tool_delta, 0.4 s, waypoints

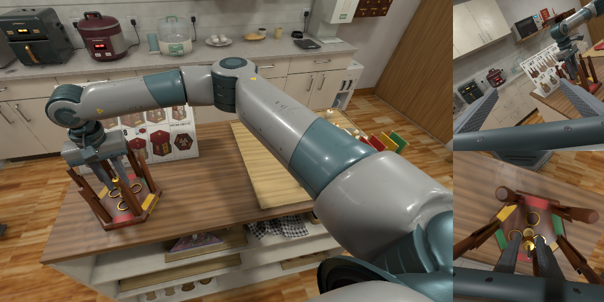R -313 491 363, 0 100 0, -94 0 -35, 32. L -608 290 64, 24 7 97, 92 31 -25, 128. Base. Head -28 45. Camera 582, 0 70 71, 100 0 0

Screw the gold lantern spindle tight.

R500500500500500398500 L500500500 B500500500
